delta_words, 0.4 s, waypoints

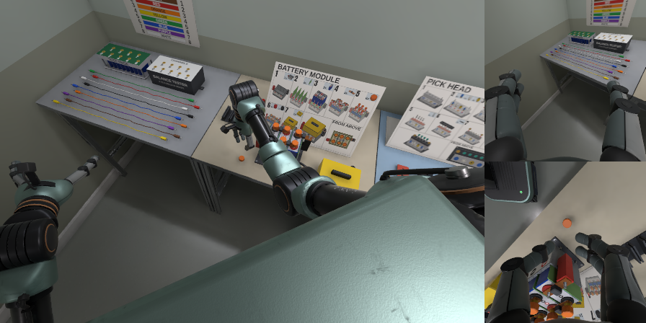R 7 672 487, 1 100 -1, -49 1 87, 31, tips 0 -24 145, 12 23 147, -12 23 147. L -445 453 262, -40 37 84, 91 25 33, 126, tips 0 75 145, 12 -74 147, -12 -74 147. Base. Camera 800, 0 86 51, 100 0 0

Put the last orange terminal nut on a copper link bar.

R left 7 down 94 near 2 ccw 9t500500500i500500500m500500500 L right 1 near 1 tipaway 0 B500500500
